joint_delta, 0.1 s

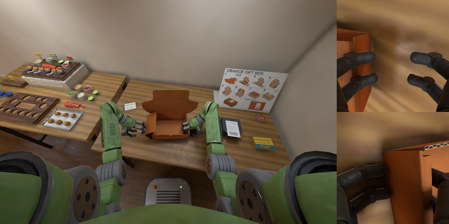R joints 7 -15 62 47 154 140 38, 437 -126 871, -20 48 -86, 9 88 47, 16, tips 19 -17 129, 18 15 129, -18 20 129, -18 -10 125. L joints 16 -22 67 58 145 151 23, 425 189 910, -9 -47 -88, -9 88 -46, 45, tips 19 31 131, 18 -30 130, -18 -30 131, -18 30 130. Torso joints 761. Base. Head 0 54. Camera 98 0 1598, 58 0 -81, 0 -100 0

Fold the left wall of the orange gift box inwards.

R501529468468516492494499t500500500i500499500m500497500r500498503 L516507488492590504513501t500501499i500501500m500500500r500500500 B500500500
